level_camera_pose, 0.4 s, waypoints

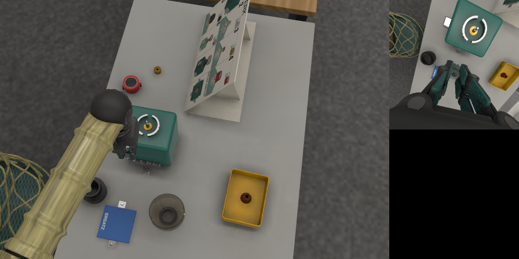R -171 1007 371, 0 100 0, 100 0 -9, 17. Camera 1275, 0 92 39, 100 0 0
R457752343500600500600500491017

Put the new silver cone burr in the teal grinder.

R466754368501600500599499483011
